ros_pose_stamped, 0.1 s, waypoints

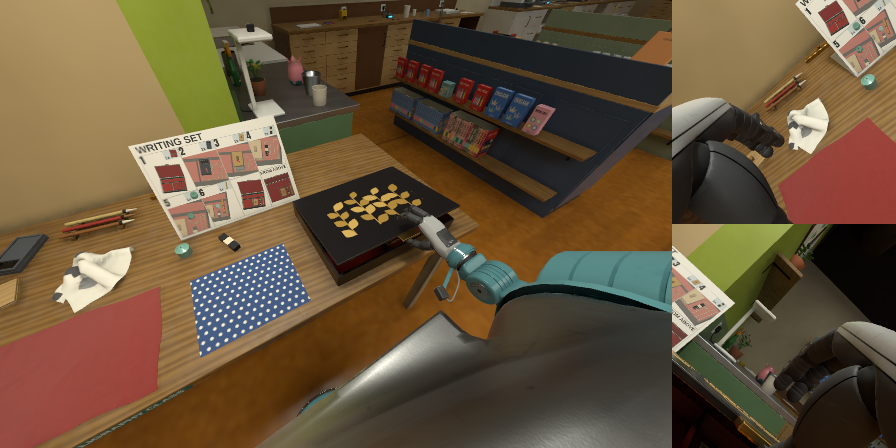R 355 -404 931, 76 -1 -64, 64 -1 76, 52, tips 15 12 125, 21 80 125, 4 79 125. L 347 362 1171, 0 0 -100, -100 0 0, 96, tips 15 12 123, 21 -106 124, 5 -107 126. Base. Head -32 49. Camera 124 -41 1392, 56 -35 -75, -52 -85 0
right_pose: {position: {x: 0.3553, y: -0.4042, z: 0.9311}, orientation: {x: 0.645, y: 0.638, z: 0.296, w: 0.301}}
right_gripper: {position: 0.0523}
right_thumb: {thumb_x: 0.0148, thumb_y: 0.0123, thumb_z: 0.1245}
right_index: {index_x: 0.0211, index_y: 0.0797, index_z: 0.1255}
right_middle: {middle_x: 0.0042, middle_y: 0.0795, middle_z: 0.1252}
left_pose: {position: {x: 0.3473, y: 0.3616, z: 1.1707}, orientation: {x: -0.707, y: 0.707, z: 0.000, w: 0.000}}
left_gripper: {position: 0.0960}
left_thumb: {thumb_x: 0.0152, thumb_y: 0.0120, thumb_z: 0.1231}
left_index: {index_x: 0.0212, index_y: -0.1057, index_z: 0.1242}
left_middle: {middle_x: 0.0045, middle_y: -0.1067, middle_z: 0.1256}
base: {forward: 0.0000, left: 0.0000, turn_left: 0.000}
head: {pan: -0.551, tilt: 0.850}

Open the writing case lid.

right_pose: {position: {x: 0.3627, y: -0.4044, z: 0.9519}, orientation: {x: 0.637, y: 0.634, z: 0.311, w: 0.311}}
right_gripper: {position: 0.0359}
right_thumb: {thumb_x: 0.0149, thumb_y: 0.0178, thumb_z: 0.1246}
right_index: {index_x: 0.0210, index_y: 0.0796, index_z: 0.1255}
right_middle: {middle_x: 0.0041, middle_y: 0.0800, middle_z: 0.1254}
left_pose: {position: {x: 0.3474, y: 0.3616, z: 1.1706}, orientation: {x: -0.707, y: 0.707, z: 0.000, w: 0.000}}
left_middle: {middle_x: 0.0041, middle_y: -0.1062, middle_z: 0.1253}
base: {forward: 0.0004, left: 0.0002, turn_left: 0.000}
head: {pan: -0.542, tilt: 0.848}
